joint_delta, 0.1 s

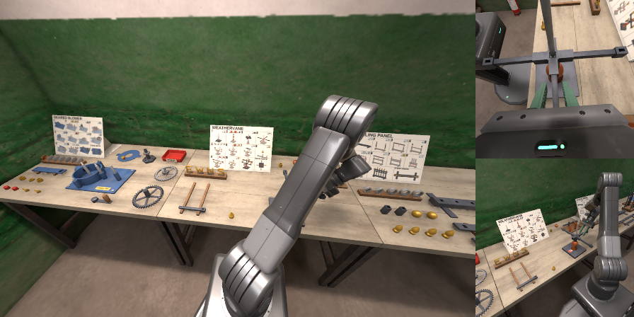R joints 40 49 73 29 90 38, 441 -252 156, -5 66 -75, 100 7 0, 30. Torso joints 421. Base. Head 7 38. Camera -82 9 736, 79 10 -61, 12 -99 0

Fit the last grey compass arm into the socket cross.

R509492486494525502500 B500500500 E499500
